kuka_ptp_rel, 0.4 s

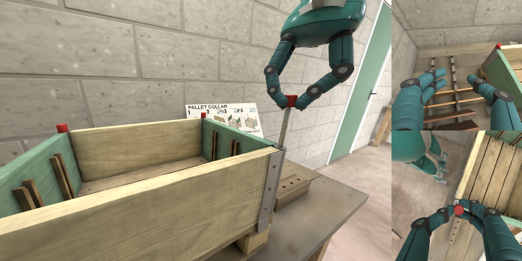R joints 52 108 -29 130 -54 79 -154, 289 -291 1067, -3 28 -96, 96 28 5, 6, tips 0 -11 145, 12 12 147, -12 12 146. L joints 101 103 -91 134 -115 43 -36, 477 287 1081, 71 -19 -68, -27 -96 -1, 38, tips 0 28 145, 12 -27 146, -12 -27 146. Torso joints 481. Base. Head -31 17. Camera 188 -49 1081, 81 -50 -30, -52 -85 0

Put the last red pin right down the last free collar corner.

R: PTP_REL {A1 -3.59, A2 -1.16, A3 -2.55, A4 1.73, A5 -4.63, A6 -4.50, A7 -0.22}
R: GRIP(0.0)
L: GRIP(37.2)
